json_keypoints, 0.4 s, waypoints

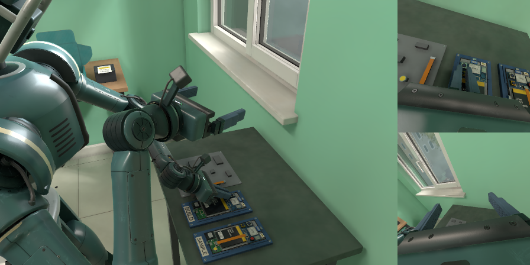R 435 -111 470, 78 60 -16, 59 -80 -12, 110. L 523 101 27, 80 9 -59, 12 -99 0, 10. Base. Camera 299 -669 757, 15 84 -53, 98 -20 -3
{"right": {"points": [341.7, -183.5, 489.3, 396.9, -59.2, 477.4, 473.9, -162.9, 462.3]}, "left": {"points": [426.8, 89.3, 98.0, 524.8, 85.8, 27.2, 521.3, 115.2, 27.2]}, "base": [0.0, 0.0, 0.000]}

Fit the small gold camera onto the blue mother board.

{"right": {"points": [341.6, -183.3, 489.2, 396.8, -59.0, 477.3, 473.8, -162.7, 462.2]}, "left": {"points": [427.7, 88.6, 99.2, 525.8, 78.3, 27.4, 520.5, 122.6, 27.6]}, "base": [0.5, 0.1, 0.000]}
